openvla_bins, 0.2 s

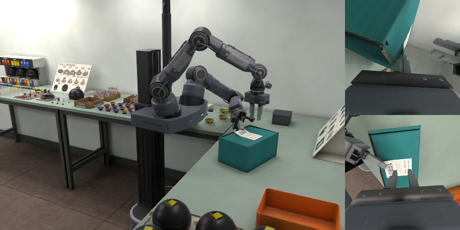R 406 10 1509, 1 95 30, 69 21 -70, 28. L 356 73 1588, -5 49 -87, 19 -85 -49, 0. Base. Camera 1475, -1 -95 -30

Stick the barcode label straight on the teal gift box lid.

125 143 129 128 128 128 66 128 128 128 128 128 128 1 128 128 128
